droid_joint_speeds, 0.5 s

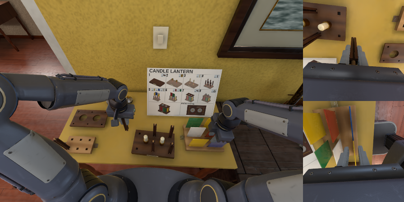R joints 7 4 1 130 -27 48 -77, 308 -264 955, 0 0 -100, -100 0 0, 22. L joints -25 17 -9 120 -22 51 28, 358 149 968, 0 0 -100, 6 100 0, 16. Torso joints 520. Base. Camera 48 4 1527, 62 3 -78, 5 -100 0

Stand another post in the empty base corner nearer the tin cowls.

[0.00, 0.00, 0.00, 0.00, 0.00, 0.00, 0.00, 0.80, -0.18, 0.22, 0.08, -0.12, 0.04, -0.03, 0.25, 0.94, 0.001, 0.000, 0.000, 0.000]
